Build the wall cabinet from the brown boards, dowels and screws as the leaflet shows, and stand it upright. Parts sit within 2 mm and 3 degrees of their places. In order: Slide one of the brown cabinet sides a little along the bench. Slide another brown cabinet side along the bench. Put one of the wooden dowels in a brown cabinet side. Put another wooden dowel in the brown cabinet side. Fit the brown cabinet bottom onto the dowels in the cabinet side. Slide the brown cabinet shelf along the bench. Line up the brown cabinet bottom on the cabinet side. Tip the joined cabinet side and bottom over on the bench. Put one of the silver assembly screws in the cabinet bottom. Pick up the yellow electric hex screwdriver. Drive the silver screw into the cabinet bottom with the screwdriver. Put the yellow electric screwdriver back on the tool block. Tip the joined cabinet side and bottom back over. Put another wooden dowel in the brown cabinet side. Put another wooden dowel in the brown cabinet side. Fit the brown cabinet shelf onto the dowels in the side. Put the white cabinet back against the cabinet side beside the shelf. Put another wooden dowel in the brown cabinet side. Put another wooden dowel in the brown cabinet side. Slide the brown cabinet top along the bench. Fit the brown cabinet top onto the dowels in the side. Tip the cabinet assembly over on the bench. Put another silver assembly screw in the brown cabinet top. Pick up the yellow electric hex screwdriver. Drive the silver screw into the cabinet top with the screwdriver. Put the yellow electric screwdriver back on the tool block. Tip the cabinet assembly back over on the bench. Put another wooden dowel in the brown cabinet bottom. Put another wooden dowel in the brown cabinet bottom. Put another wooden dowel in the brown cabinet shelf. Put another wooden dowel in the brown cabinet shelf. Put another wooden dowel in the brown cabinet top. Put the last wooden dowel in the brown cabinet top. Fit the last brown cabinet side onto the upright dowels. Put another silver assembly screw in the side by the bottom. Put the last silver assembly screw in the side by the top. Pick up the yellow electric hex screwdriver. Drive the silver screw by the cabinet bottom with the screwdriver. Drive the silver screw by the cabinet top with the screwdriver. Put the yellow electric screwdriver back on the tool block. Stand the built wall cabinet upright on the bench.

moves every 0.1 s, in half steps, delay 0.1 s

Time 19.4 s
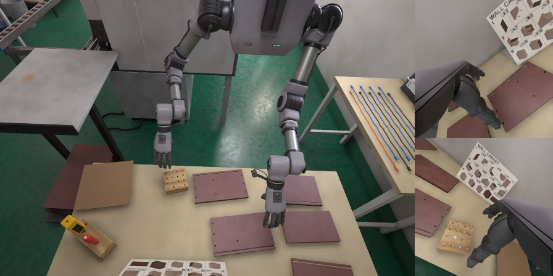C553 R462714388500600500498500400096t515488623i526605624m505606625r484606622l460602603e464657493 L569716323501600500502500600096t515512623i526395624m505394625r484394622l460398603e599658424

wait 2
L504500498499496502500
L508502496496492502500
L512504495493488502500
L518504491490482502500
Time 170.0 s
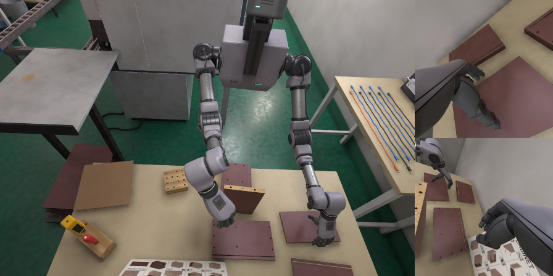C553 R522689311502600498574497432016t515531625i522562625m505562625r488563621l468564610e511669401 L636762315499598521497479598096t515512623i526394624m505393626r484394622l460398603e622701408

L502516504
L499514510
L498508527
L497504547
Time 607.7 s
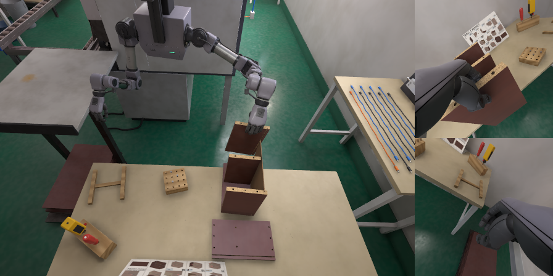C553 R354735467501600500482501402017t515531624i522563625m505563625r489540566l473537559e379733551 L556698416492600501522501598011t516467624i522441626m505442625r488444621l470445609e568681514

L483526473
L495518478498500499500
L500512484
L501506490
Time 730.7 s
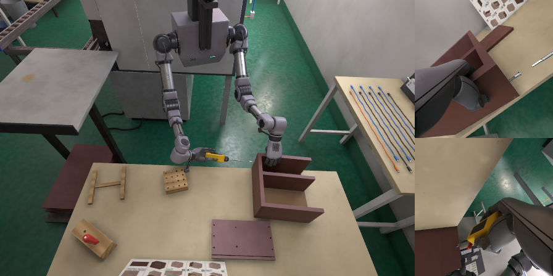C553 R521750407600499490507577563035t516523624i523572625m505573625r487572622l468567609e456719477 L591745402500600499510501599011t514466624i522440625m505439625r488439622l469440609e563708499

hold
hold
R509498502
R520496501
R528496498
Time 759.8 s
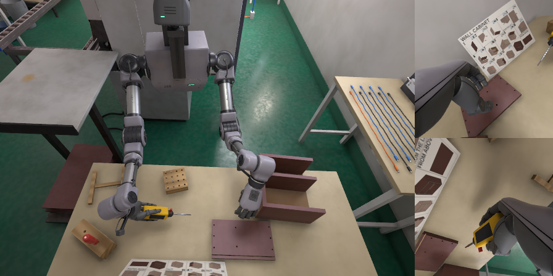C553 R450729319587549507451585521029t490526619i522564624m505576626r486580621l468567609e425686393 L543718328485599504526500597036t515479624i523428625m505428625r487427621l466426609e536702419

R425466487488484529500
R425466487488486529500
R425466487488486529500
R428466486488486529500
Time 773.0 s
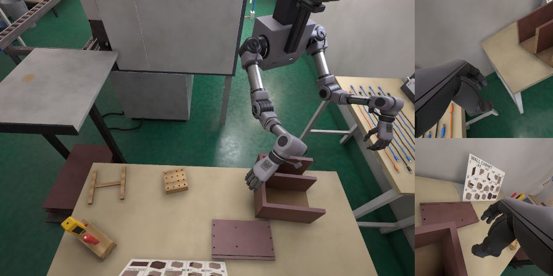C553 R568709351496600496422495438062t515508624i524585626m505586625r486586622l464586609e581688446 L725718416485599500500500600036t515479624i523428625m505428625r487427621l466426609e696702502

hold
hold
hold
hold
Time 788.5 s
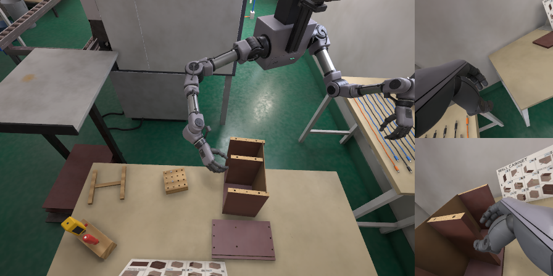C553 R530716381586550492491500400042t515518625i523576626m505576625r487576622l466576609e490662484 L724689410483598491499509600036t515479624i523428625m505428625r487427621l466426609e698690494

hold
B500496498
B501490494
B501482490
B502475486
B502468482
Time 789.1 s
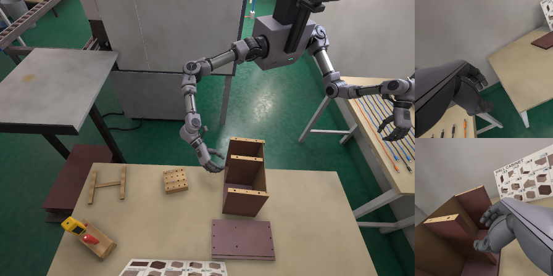C553 R522716380586550490489500401042t515518625i523576626m505576625r487576622l466576609e482662484 L717689406483598491501509600036t515479624i523428625m505428625r487427621l466426609e690690489

B503461478
B503455475
L498500499 B503449471
B503444468
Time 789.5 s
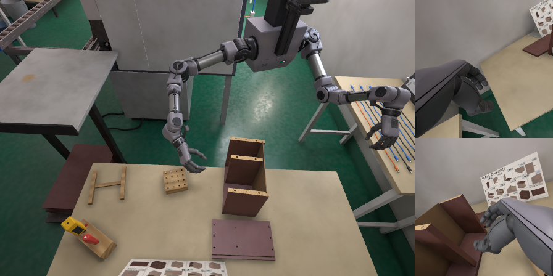C553 R495716379585550484482500402042t515518625i523576626m505576625r487576622l466576609e460662486 L691689391483598492507509599036t515479624i523428625m505428625r487427621l466426609e668690475

B503440465
B503435463
B503433462
B503430460
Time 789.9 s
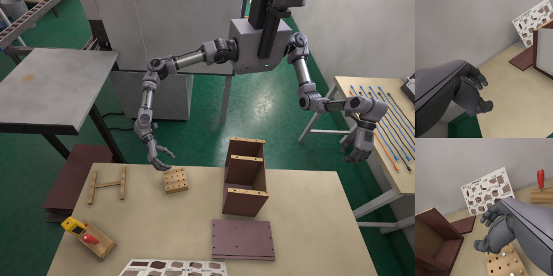C553 R452716382583550475472500404042t515518625i523576626m505576625r487576622l466576609e429662491 L649689373482598494518509598036t515479624i523428625m505428625r487427621l466426609e634690458

B503429459
B503429459
B503427458
B503427459
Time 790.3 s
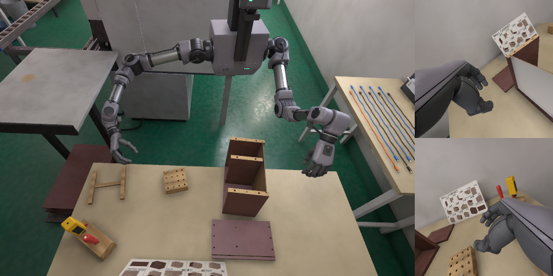C553 R405716390580550465460500408042t515518625i523576626m505576625r487576622l466576609e395662502 L599689357481598496530509595036t515479624i523428625m505428625r487427621l466426609e594690444

B503429460
B504431461
B504435462
B503439465
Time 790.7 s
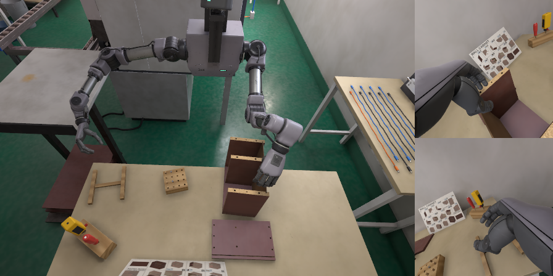C553 R358716404575550456450500414042t515518625i523576626m505576625r487576622l466576609e363662516 L547689348481598499541509591036t515479624i523428625m505428625r487427621l466426609e554690434

B502443467
B503447470
B503453473
B503459477
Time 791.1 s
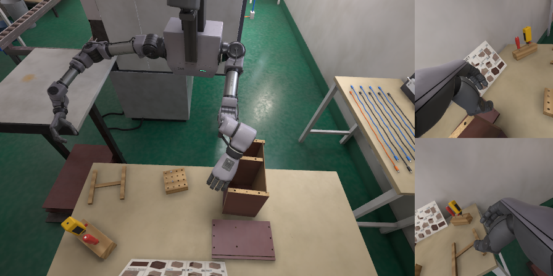C553 R323716420570550449441500419042t515518625i523576626m505576625r487576622l466576609e339662530 L505689345481598501550509586036t515479624i523428625m505428625r487427621l466426609e522690431

B502465480
B502472484
B501478487
B501486492
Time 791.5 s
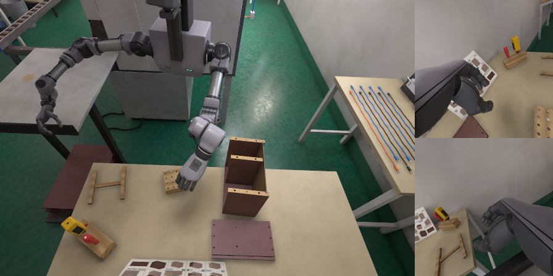C553 R303716430567550445437500422042t515518625i523576626m505576625r487576622l466576609e327662538 L481689346481598502555509583036t515479624i523428625m505428625r487427621l466426609e505690430

B501493496
hold
hold
R500500500
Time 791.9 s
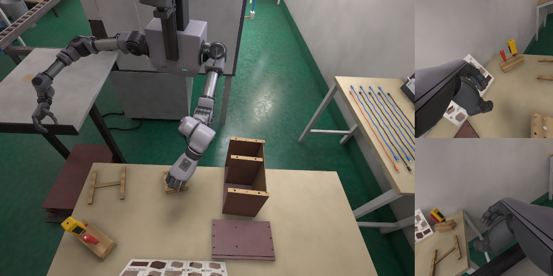C553 R300716432567550444436500423042t515518625i523576626m505576625r487576622l466576609e325662539 L476689346481598502555509583036t515479624i523428625m505428625r487427621l466426609e502690430

hold
hold
hold
hold
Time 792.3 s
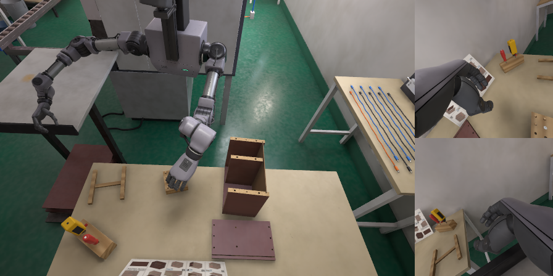C553 R300716432567550444436500423042t515518625i523576626m505576625r487576622l466576609e325662539 L476689346481598502555509583036t515479624i523428625m505428625r487427621l466426609e502690430

Lt500502500i500497501m500499500
Lt500510502i501488503m500493502r501507497l501503500
Lt500522501i502477501m500481502r502526482l504518494
Lt500528499i502476499m500472501r502532461l506532478
Lt501523497i502480496m500475498r501521454l506531457
Lm500485498r500506467l502515460
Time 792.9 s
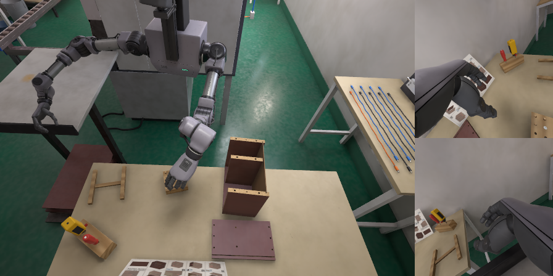C553 R300716432567550444436500423042t515518625i523576626m505576625r487576622l466576609e325662539 L476689346481598502555509583087t514505625i525401626m505404627r489459591l472455594e502690430

Lr500500488
Lr500500495l500499492
Lt500499500i500498500m500501500r500500497l500500497
L496518507498506499500t500496501i500502500m500504500
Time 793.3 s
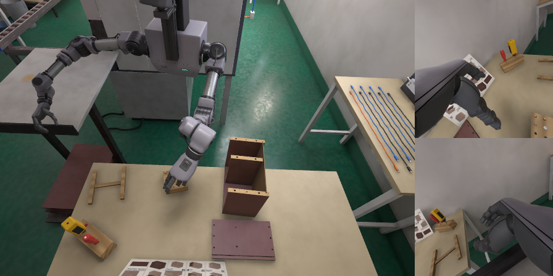C553 R300716432567550444436500423042t515518625i523576626m505576625r487576622l466576609e325662539 L476689346481598502555509583096t515512623i526398626m505394625r489460568l473463561e502690430

L490544518498516496500t500493501i499506500m500507500
L484572528498526493500t499491501i499509500m500509500
L480586536496532492500t499490501i499509500m500510500
L479594537496534492500t500490500i499509500m500511500
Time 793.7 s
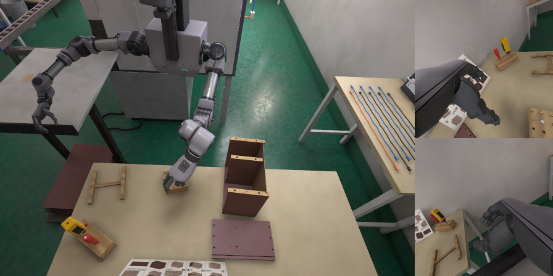C553 R300716432567550444436500423042t515518625i523576626m505576625r487576622l466576609e325662539 L474700350485599502567508574084t515503624i525406626m505403625r489460566l473463560e502697435

L478596539496536492500t500489500i499510500m500511500
L478594539496536492500t500489500i499510500m500511500
L479594537496534492500t500489500i499510500m500511500
L481598539496536492500t500490500i499510500m500511500
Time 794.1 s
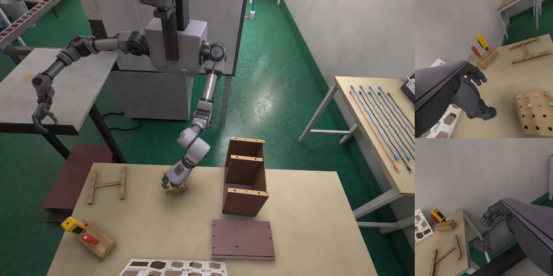C553 R300716432567550444436500423042t515518625i523576626m505576625r487576622l466576609e325662539 L470721358492600502584505553057t515490625i524419626m505417625r489460566l473463560e500706442

L479596540496536492500t500490500i499511500m500511500
L479594537496534492500t500490500i499511500m500511500
L482590534495530493500t500490500i499506500m500511500
L488570524497520495500t500491500i499506500m500505500
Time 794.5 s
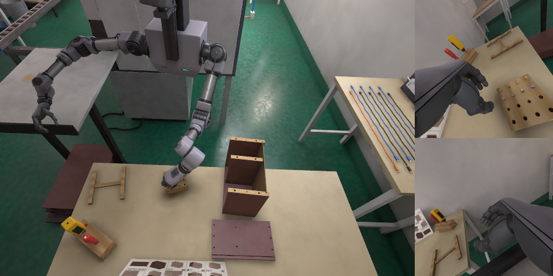C553 R300716432567550444436500423042t515518625i523576626m505576625r487576622l466576609e325662539 L466741367498600501595501530031t515478625i522432626m505431626r489460566l473463560e498712449

L495548512500510497500t500496500m500503500
L500522500t500499499i500503499m500502499
Lt500499500i500500499m500501500
L500500500t500498500i500500499
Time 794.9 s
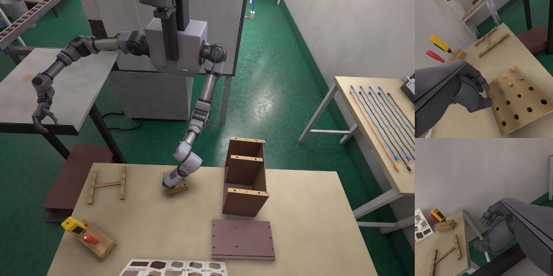C553 R300716432567550444436500423042t515518625i523576626m505576625r487576622l466576609e325662539 L465750369500600500597500523020t515472624i522437625m505436625r489460566l473463560e498713450

hold
Li500500501
Li500500501
hold
L500514500
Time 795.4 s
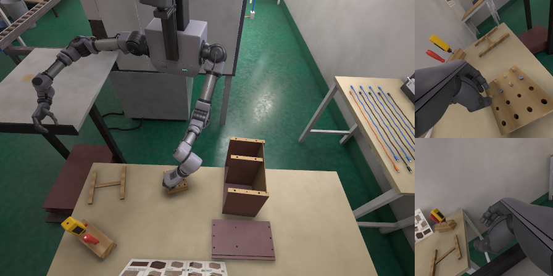C553 R300716432567550444436500423042t515518625i523576626m505576625r487576622l466576609e325662539 L465750369500600500597500523019t515470624i522436626m505436626r489460566l473463560e498713450

L499534502
L500538503
L502526501
L501512498
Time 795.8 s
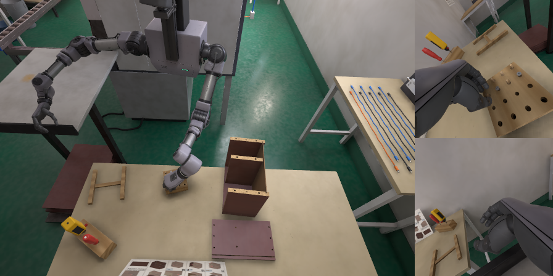C553 R300716432567550444436500423042t515518625i523576626m505576625r487576622l466576609e325662539 L465756369500600500597500523019t515470624i522437626m505436626r489460566l473463560e498713451

hold
hold
Lt500497500i500503500m500503500
Lt500495500i499506500m500506500
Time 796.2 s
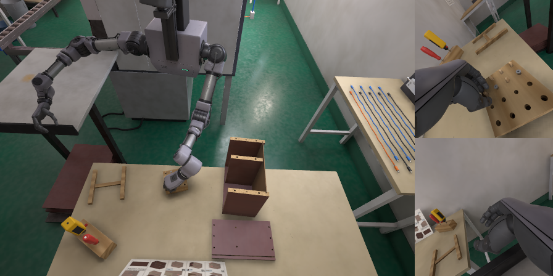C553 R300716432567550444436500423042t515518625i523576626m505576625r487576622l466576609e325662539 L465757369500600500597500523018t515470624i522437626m505436626r489460566l473463560e498713451

Lt500495500i499506500
Lt500495500i499507500m500506500
Lt500495500i499507500m500506500
Lt500495500i499507499m500506500
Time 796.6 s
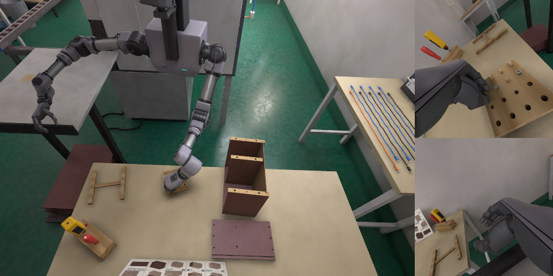C553 R300716432567550444436500423042t515518625i523576626m505576625r487576622l466576609e325662539 L465757369500600500597500524005t515464625i521444626m505444626r489460566l473463560e498713451

Lt500495500m500505500
Lt500496498m500502498
Lt501492496i500505498m500503497r500500498l500499498
Lt501489496i499507498m500504497r500500497l500500497
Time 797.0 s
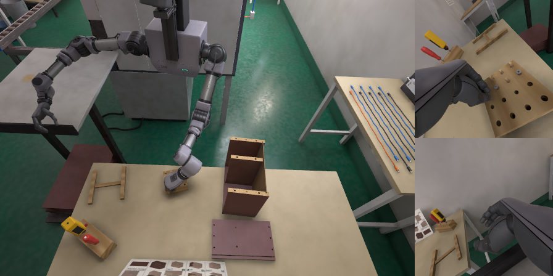C553 R300716432567550444436500423042t515518625i523576626m505576625r487576622l466576609e325662539 L465757369500600500597500523000t515462625i521447626m505447626r489460566l473463559e498713451

Li500506498r500500497
Lt501491497r500500497l500500498
Lr500500497l500500498
hold
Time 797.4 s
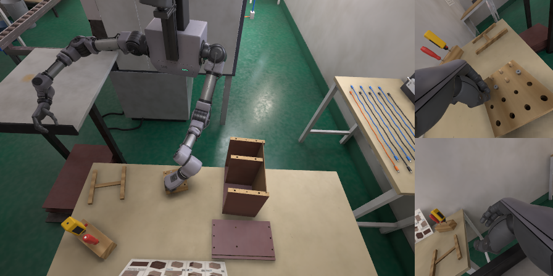C553 R300716432567550444436500423042t515518625i523576626m505576625r487576622l466576609e325662539 L465757369500600500597500524000t515461624i521448626m505447625r489460562l473462556e498713451

Lm500505498r500500497l500500498
L500498500
L500492500r500499497l500499498
L500484500
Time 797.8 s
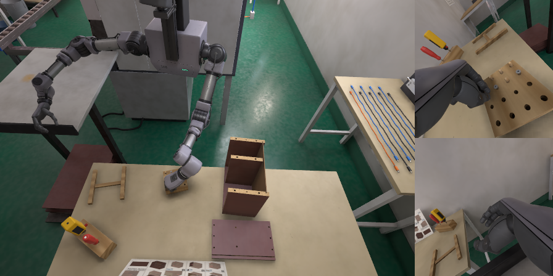C553 R300716432567550444436500423042t515518625i523576626m505576625r487576622l466576609e325662539 L465757369500600500597500524000t515461624i521448626m505447625r489460559l473462554e498713451

L500472500
L503458500500498500500r500499499l500499498
L511440496500494500500
L522428492500492500500
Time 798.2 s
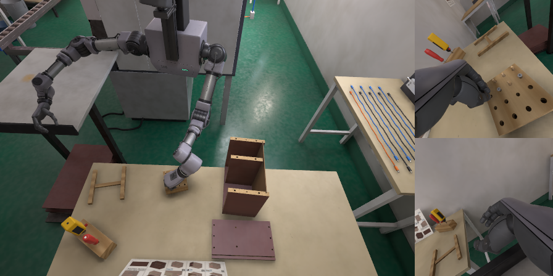C553 R300716432567550444436500423042t515518625i523576626m505576625r487576622l466576609e325662539 L465749369500600500597500525000t515461624i521448626m505447625r488459557l473461552e498713450

L537418487500488500500r500499499l500499499
L547414485500484500500
L550408484502482501500
L551410486502482501500
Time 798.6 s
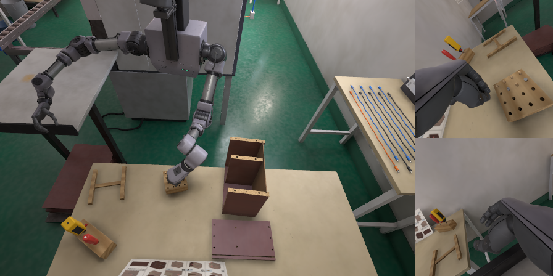C553 R300716432567550444436500423042t515518625i523576626m505576625r487576622l466576609e325662539 L473732366500600499594500534000t515461624i521448626m505447625r488458556l472460551e503711446

L550412484500482500500
L550414484501482498500
L550412484501480498500
L550410484500480500500
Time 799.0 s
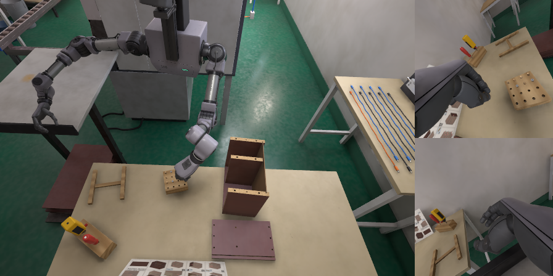C553 R300716432567550444436500423042t515518625i523576626m505576625r487576622l466576609e325662539 L484713363500600500588500547000t515461624i521448626m505447625r488458556l472460550e510705439

L550412484500482500500
L553414484500482500500
L559418482500478500500
L568430481500476500500
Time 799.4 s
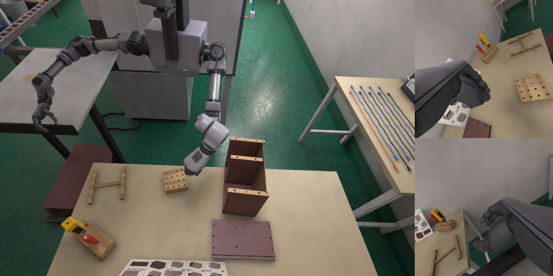C553 R300716432567550444436500423042t515518625i523576626m505576625r487576622l466576609e325662539 L495694359500600500581500559000t515461624i521448626m505447625r488458556l472460550e517696432

L579446477500472500500
L587462474500468500500
L593482471500466500500
L595498470500464500500
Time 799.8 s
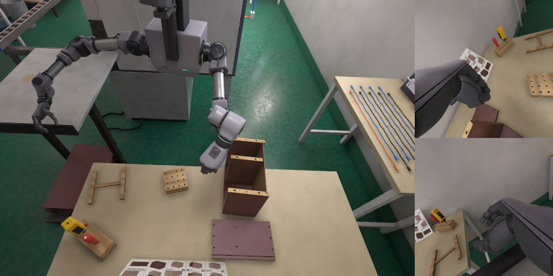C553 R300716432567550444436500423042t515518625i523576626m505576625r487576622l466576609e325662539 L513683354500600500566500575000t515461624i521448626m505447625r488458556l472460550e529690429

L597508472500464500500
L597516472498466499500
L587522474498468499500
L569528480498474499500
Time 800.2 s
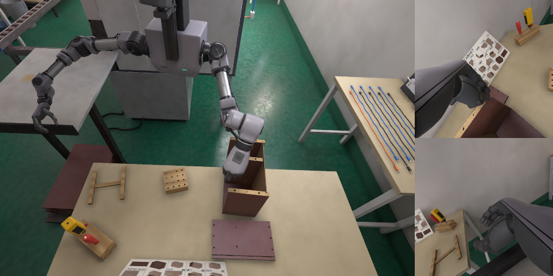C553 R300716432567550444436500423042t515518625i523576626m505576625r487576622l466576609e325662539 L533685348500600500544500590000t515461624i521448626m505447625r488458556l472460550e540688430

L537530490500486500500
L511528496
hold
hold
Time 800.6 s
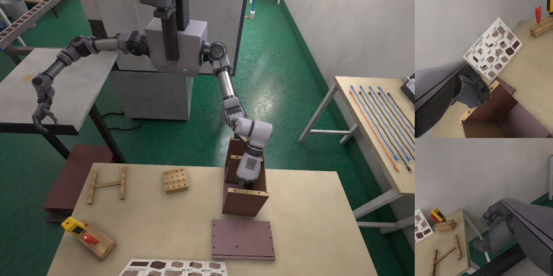C553 R300716432567550444436500423042t515518625i523576626m505576625r487576622l466576609e325662539 L540691345499600500536500593000t515461624i521448626m505447625r488458556l472460550e542690432

hold
hold
L491504489
L482508477
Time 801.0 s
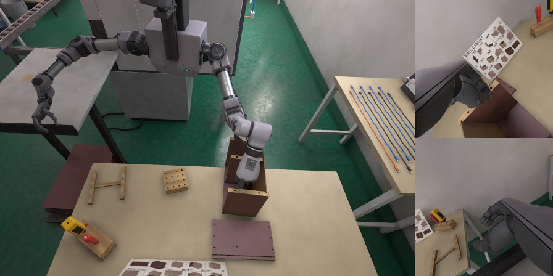C553 R300716432567550444436500423042t515518625i523576626m505576625r487576622l466576609e325662539 L540691345500600500536500593000t515461624i521448626m505447625r488458556l472460550e541690431

L479510469
L480510470
L487514481
L497512495
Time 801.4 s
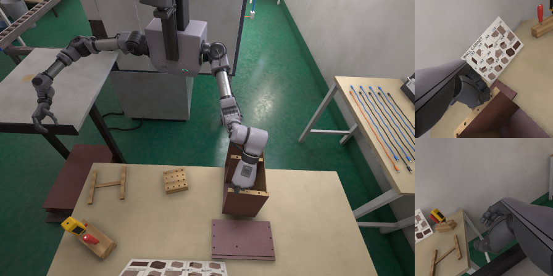C553 R300716432567550444436500423042t515518625i523576626m505576625r487576622l466576609e325662539 L536694339499600500536500593000t515461624i521448626m505447625r488458556l472460550e536687429

L500512500
L500508500
hold
Lt500491497i500503499r500499500
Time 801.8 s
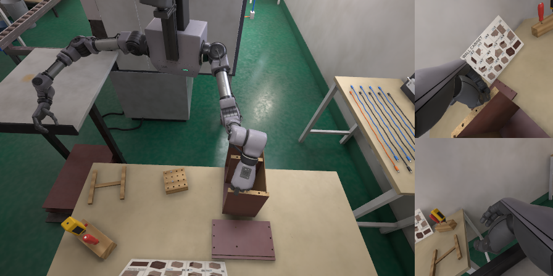C553 R300716432567550444436500423042t515518625i523576626m505576625r487576622l466576609e325662539 L536695339500600500536500593000t515462624i521449625m505448625r488458556l472460550e536688429

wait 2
L500506500
L500510500t500493498i500502499m500503498
Lt500498500i500501500m500501500
Lt500501500i500499500m500499500
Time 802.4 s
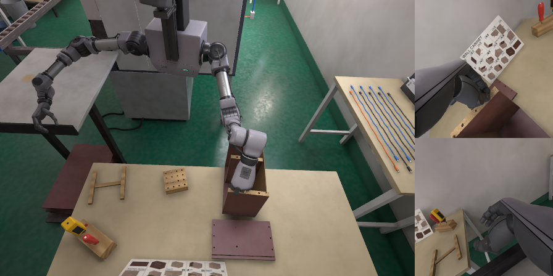C553 R300716432567550444436500423042t515518625i523576626m505576625r487576622l466576609e325662539 L536696339500600500536500593000t515462624i521449625m505448624r488457556l472460550e536689429

L500504500
L500500500t500500499i500499500m500499500
L500498500t500500499i500498500m500498500
L500494500t500502500i500496500m500496500
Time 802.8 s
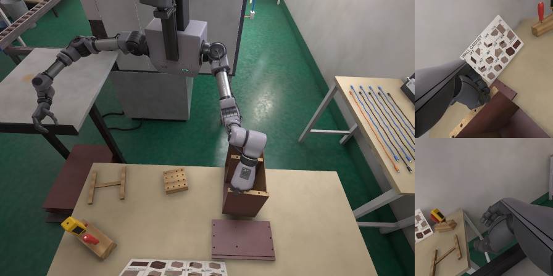C553 R300716432567550444436500423042t515518625i523576626m505576625r487576622l466576609e325662539 L536696339500600500536500593002t515464624i521447626m505446625r488457556l472460550e536689429

L500486500t500507500i501491499m500491500r500501503l500501503
L500478497i501490499r500503506l500501504
L497480487500500497500t500504500i501494500r500503507l500501505
L495486478t501500500m500499500r500502506l500501505
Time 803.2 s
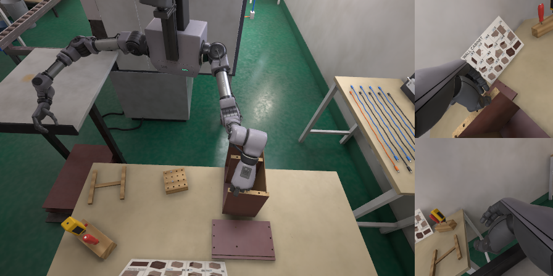C553 R300716432567550444436500423042t515518625i523576626m505576625r487576622l466576609e325662539 L536693339500600500536500593017t515470624i522438625m505438625r488459560l473461554e535686428

L493498481t500498500r500500504l500501504
L498508490l500501503
L498516499
L500518503r500500501
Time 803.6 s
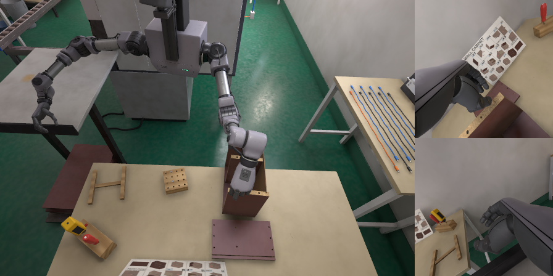C553 R300716432567550444436500423042t515518625i523576626m505576625r487576622l466576609e325662539 L535692335501600500536500593017t515469624i522437625m505437625r489460565l473462559e533684426

L499522504
L499526504
L499530504t500500501
L498534506
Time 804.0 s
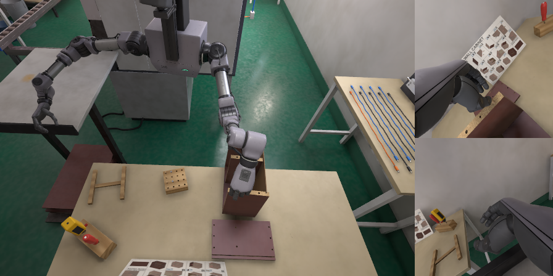C553 R300716432567550444436500423042t515518625i523576626m505576625r487576622l466576609e325662539 L535694336501600499536500593016t515468624i522437625m505437625r489460566l473462559e533685427

L498538506
L496542507502500501500
L496546507
L496548507
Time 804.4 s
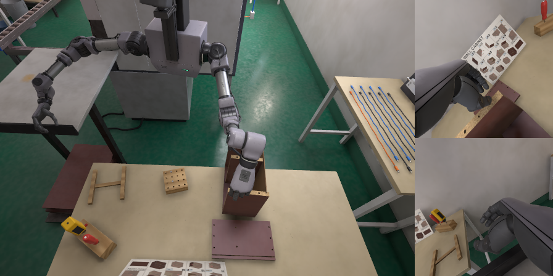C553 R300716431567550444436500423042t515518625i523576626m505576625r487576622l466576609e325663539 L535695336501600499536500593015t515468624i522437625m505437625r489460566l473462559e533686428

L495550509t499502501
L495550509
L495550509
hold
